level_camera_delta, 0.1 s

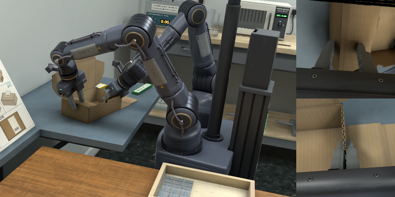R -130 587 1592, -58 73 36, 53 0 85, 2. L -222 548 1410, 20 92 32, 49 -38 78, 39. Base. Camera 617, 3 34 94, 100 -9 0

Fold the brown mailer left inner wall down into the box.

R499504498500499500498 L500508500483500510495
